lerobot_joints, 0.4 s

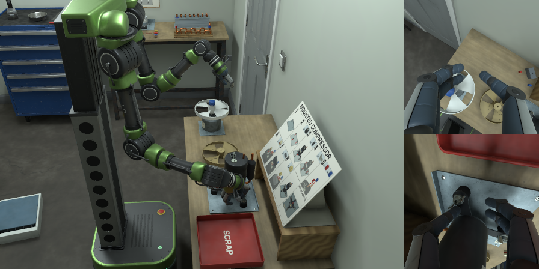R joints 34 1 93 50 -64 126, 517 -364 868, 22 25 -94, -94 -20 -27, 45, tips 0 -29 145, 12 33 147, -12 32 146. L joints -4 4 133 20 -91 118, 542 191 1119, 47 24 -85, 46 -89 0, 29, tips 0 23 146, 12 -22 146, -12 -22 147. Torso joints 711. Base. Camera 285 -1480 2017, 6 81 -59, 100 -7 1
{"right_j1.pos": 33.5, "right_j2.pos": 0.6, "right_j3.pos": 92.7, "right_j4.pos": 50.4, "right_j5.pos": -64.4, "right_j6.pos": 126.3, "right_grip.pos": 35, "right_thumb_x.pos": 0.0, "right_thumb_y.pos": -29.1, "right_thumb_z.pos": 144.6, "right_index_x.pos": 11.5, "right_index_y.pos": 32.8, "right_index_z.pos": 146.7, "right_middle_x.pos": -11.5, "right_middle_y.pos": 32.3, "right_middle_z.pos": 146.2, "left_j1.pos": -3.7, "left_j2.pos": 4.1, "left_j3.pos": 133.4, "left_j4.pos": 19.8, "left_j5.pos": -91.1, "left_j6.pos": 118.3, "left_grip.pos": 23, "left_thumb_x.pos": 0.0, "left_thumb_y.pos": 23.3, "left_thumb_z.pos": 145.6, "left_index_x.pos": 11.5, "left_index_y.pos": -22.4, "left_index_z.pos": 146.4, "left_middle_x.pos": -11.5, "left_middle_y.pos": -22.4, "left_middle_z.pos": 146.6, "t1.pos": 711.0, "forward.pos": 0.0, "left.pos": 0.0, "turn_left.pos": 0.0}

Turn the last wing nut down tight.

{"right_j1.pos": 35.4, "right_j2.pos": 3.7, "right_j3.pos": 89.0, "right_j4.pos": 51.3, "right_j5.pos": -65.4, "right_j6.pos": 124.4, "right_grip.pos": 42, "right_thumb_x.pos": 0.0, "right_thumb_y.pos": -37.1, "right_thumb_z.pos": 146.5, "right_index_x.pos": 11.5, "right_index_y.pos": 32.7, "right_index_z.pos": 146.7, "right_middle_x.pos": -11.5, "right_middle_y.pos": 32.5, "right_middle_z.pos": 146.1, "left_j1.pos": -3.8, "left_j2.pos": 4.1, "left_j3.pos": 133.5, "left_j4.pos": 19.8, "left_j5.pos": -91.1, "left_j6.pos": 118.4, "left_grip.pos": 23, "left_thumb_x.pos": 0.0, "left_thumb_y.pos": 23.6, "left_thumb_z.pos": 145.7, "left_index_x.pos": 11.5, "left_index_y.pos": -23.0, "left_index_z.pos": 146.5, "left_middle_x.pos": -11.5, "left_middle_y.pos": -22.1, "left_middle_z.pos": 146.7, "t1.pos": 710.9, "forward.pos": 0.1, "left.pos": -0.1, "turn_left.pos": 0.0}
